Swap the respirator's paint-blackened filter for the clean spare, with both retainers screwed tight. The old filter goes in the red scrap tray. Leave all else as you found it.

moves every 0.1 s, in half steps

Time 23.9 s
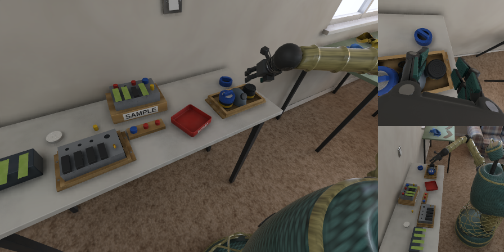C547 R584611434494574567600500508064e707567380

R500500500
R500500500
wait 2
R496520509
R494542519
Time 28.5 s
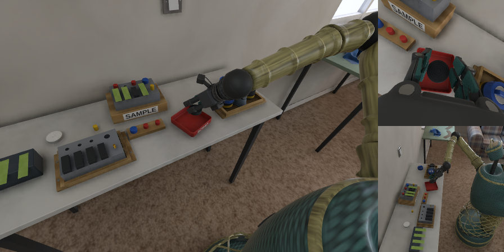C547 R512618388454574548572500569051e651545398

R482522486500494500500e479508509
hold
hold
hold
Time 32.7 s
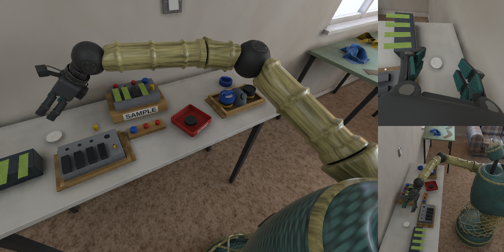C547 R393605363429569491488501599075e553570387

R440594489503488499500
R456580491503492499500
R474560496501496498500
R488532497
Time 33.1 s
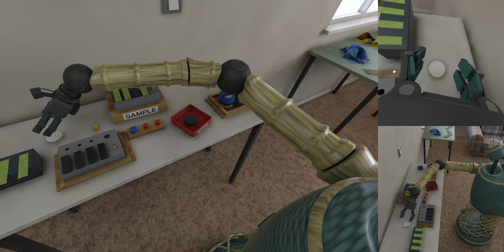C547 R383622360430571487482500598075e542582383

hold
R502500501502500501500
R502500501
R497504501
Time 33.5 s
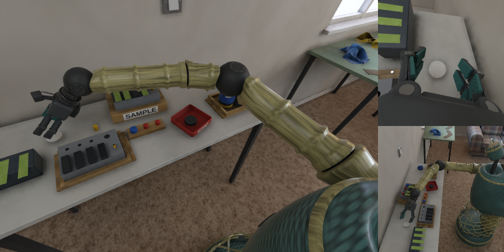C547 R382623360430571487481500598075e542583382

R492516499
R486528499
R483538500
R486540499
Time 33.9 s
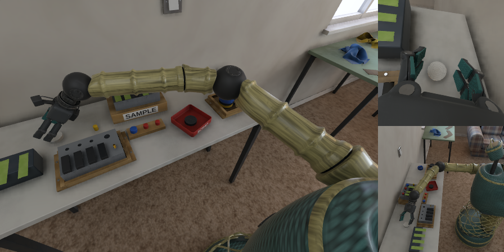C547 R379629360431571487481500598075e539587381

R493534497
R496522499
R500512500
hold
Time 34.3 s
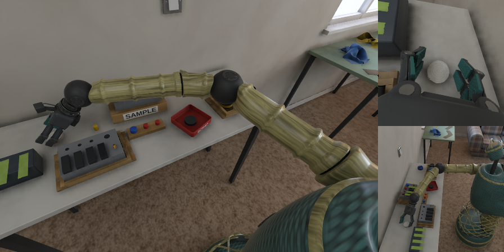C547 R378634360430571487481500598075e538590380

hold
hold
R500500500500500500474
hold
hold
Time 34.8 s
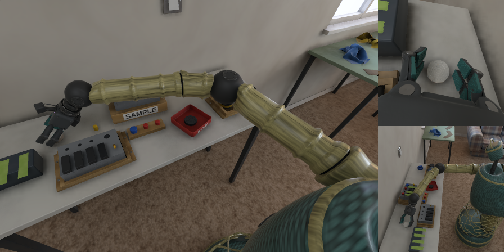C547 R378635360430571487481500598072e538590380

hold
hold
hold
R500498500500500500496
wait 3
R500474500
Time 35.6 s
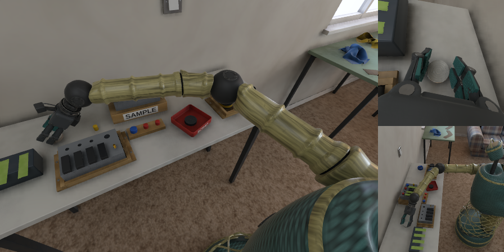C547 R378634360430571487481500598052e538590380

R504444501
R514416503
R526404506501504498500
R544402513499508497500
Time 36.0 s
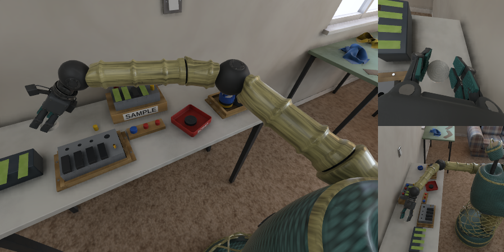C547 R382615361431571489484500599052e541580381

R560410517499510497500
R578424525499512497500
R590438527500514496500
R600452531500516496500
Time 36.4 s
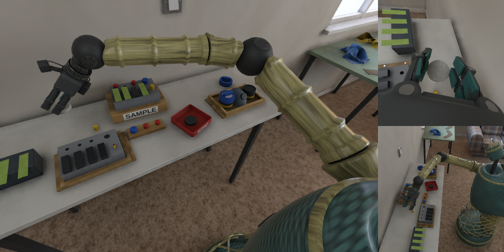C547 R400600367431572496494500600052e556565388

R607462534500518496500
R613476536500518496500
R616484538500518496500
R618492538500520496500
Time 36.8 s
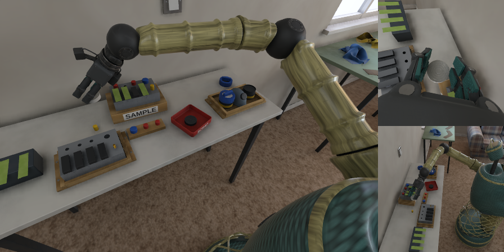C547 R425594375432573506509500600052e579553395

R618496538500520496500
R619496536501520498500
R618496538501520498500
R620496539499520497500
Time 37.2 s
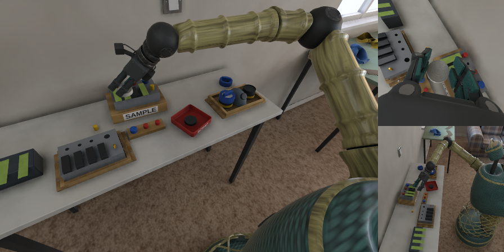C547 R451593383434573516524500597052e604546399

R618496538499520497500e609488507
R618496538499522497500e608492504
R620496539499522497500
R618496538499520497500
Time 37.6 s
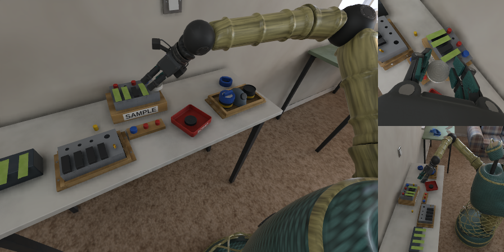C547 R477592392438574526539500592052e628543400

R618496538501520498500
R620496539501522498500
R618496538499522497500
R620494539499520497500e606518482
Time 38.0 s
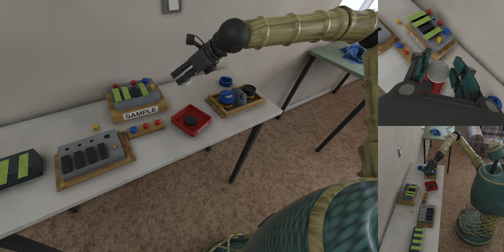C547 R503590400443574535553500585052e653543397

R617496540500520496500e604524481
R619496541500522496500
R618496538500522496500
R619500536499522497500
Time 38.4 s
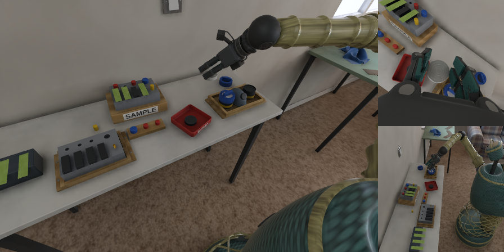C547 R526589408449575542564500577052e676549392

R618506538499522497500
R614514539501520498500e589548471
R612522538503520499500e590556469
R609532535503520499500e584560467
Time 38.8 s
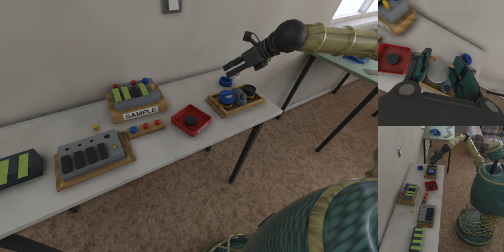C547 R554593417457574551576499565052e697559385

R604538535502520501500
R599544533502518501500
R595552531504516501500
R590556529504516501500
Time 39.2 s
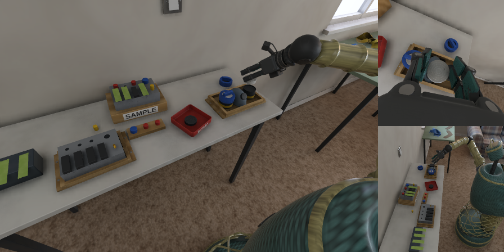C547 R576603424462572558584499555052e714574376

R580560525503514503500
R561552520503512503500
R544540513504508501500
R521522506
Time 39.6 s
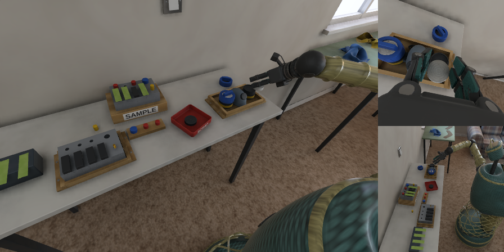C547 R588613428465570562587500549052e725587368

hold
R498498499
hold
R499500504
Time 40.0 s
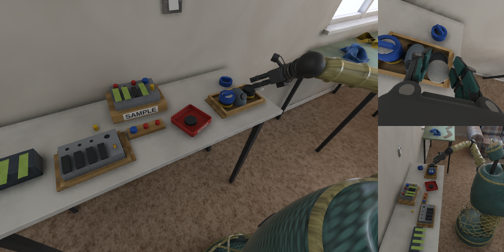C547 R588613428465570562587500549052e725588368

R487506521
R474512537
R473522541500502500500
R479528532
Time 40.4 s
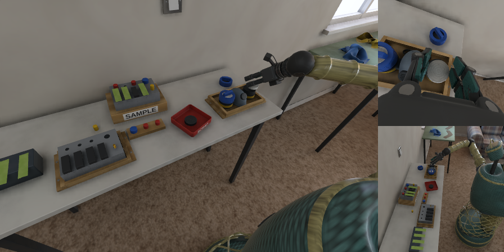C547 R584617435466571562588500548052e721585372

R489524517
R496516505
R500512500
R499510497
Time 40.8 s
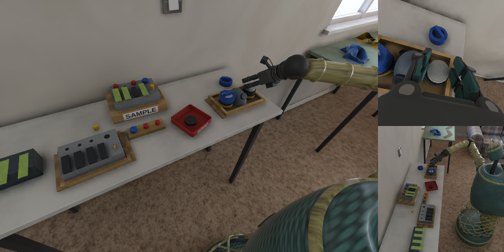C547 R583621437466570562588500548052e720585373

hold
hold
hold
R500502500498500499512
hold
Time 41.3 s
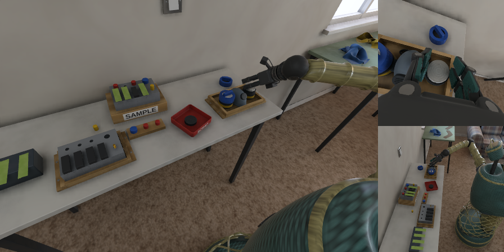C547 R583621437466570562588500548052e720585373

hold
R498498499
R498484499
R497462501500498500500
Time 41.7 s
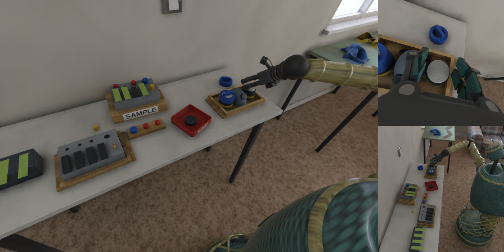C547 R583620437466571562588500548064e720584374

R490446513496492490500
R474442533488480471500e446444539
R459456548478470459503e420426554
R453486554473462455500
